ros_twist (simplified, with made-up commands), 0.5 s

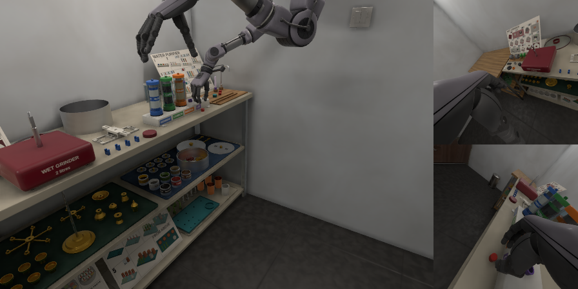R 291 -356 882, 0 -1 -100, 86 51 0, 33, tips 15 23 124, 23 71 126, 5 71 125, -11 40 66, -27 38 59. L 553 285 1184, 0 0 -100, -100 0 0, 96, tips 15 12 123, 26 -105 124, 5 -106 125, -16 -106 122, -40 -102 103. Base. Camera 672 936 1252, -30 -85 -42, -94 35 -3

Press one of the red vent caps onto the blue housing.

right_twist: {linear: {x: 0.001, y: 0.005, z: -0.015}, angular: {x: 0.01, y: -0.01, z: 0.11}}
right_gripper: {position: 0.033}
right_thumb: {thumb_x: 0.000, thumb_y: 0.000, thumb_z: 0.000}
right_index: {index_x: 0.000, index_y: 0.000, index_z: 0.000}
right_middle: {middle_x: 0.000, middle_y: 0.000, middle_z: 0.000}
right_ring: {ring_x: 0.000, ring_y: 0.000, ring_z: 0.000}
right_little: {little_x: 0.000, little_y: 0.000, little_z: 0.000}
left_twist: {linear: {x: 0.000, y: 0.000, z: 0.000}, angular: {x: 0.00, y: 0.00, z: 0.00}}
left_gripper: {position: 0.096}
left_thumb: {thumb_x: 0.000, thumb_y: 0.000, thumb_z: 0.000}
left_index: {index_x: 0.000, index_y: 0.000, index_z: 0.000}
left_middle: {middle_x: 0.000, middle_y: 0.000, middle_z: 0.000}
left_ring: {ring_x: 0.000, ring_y: 0.000, ring_z: 0.000}
left_little: {little_x: 0.000, little_y: 0.000, little_z: 0.000}
cmd_vel: {linear: {x: 0.000, y: 0.000}, angular: {z: 0.000}}
